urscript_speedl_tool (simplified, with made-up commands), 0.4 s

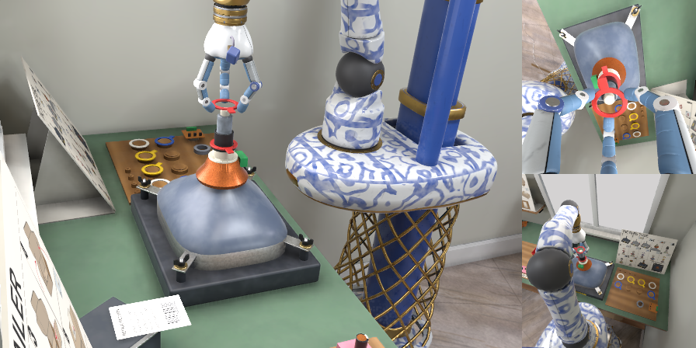R -35 399 1062, 1 100 0, -92 1 39, 48, tips 0 -31 147, 28 17 147, -28 16 147. Base. Camera 711, 4 46 89, 100 -8 0

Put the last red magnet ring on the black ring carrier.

speedl(in_tool([-0.001, -0.001, 0.084, 0.00, 0.00, 0.00]), a=5)
rq_move(196)
set_thumb([0.000, 0.000, 0.000])
set_index([0.000, 0.000, 0.000])
set_middle([0.000, 0.000, 0.000])
set_base([0.000, 0.000, 0.000])
